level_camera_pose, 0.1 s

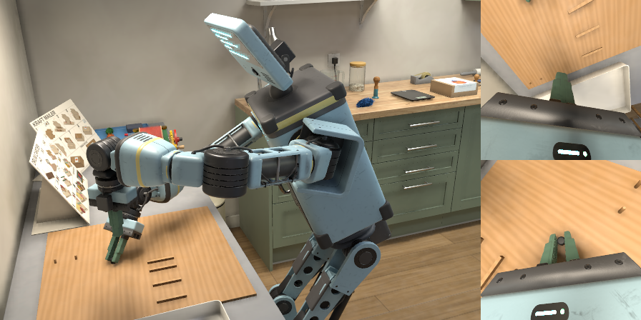R -411 774 1230, -31 74 -59, -88 0 47, 15. L -330 586 1055, 0 100 0, 94 0 -34, 0. Base. Camera 1620, -1 36 93, 100 4 0
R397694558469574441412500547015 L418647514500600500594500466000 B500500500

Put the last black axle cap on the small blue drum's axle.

R397693558469574441412500547000
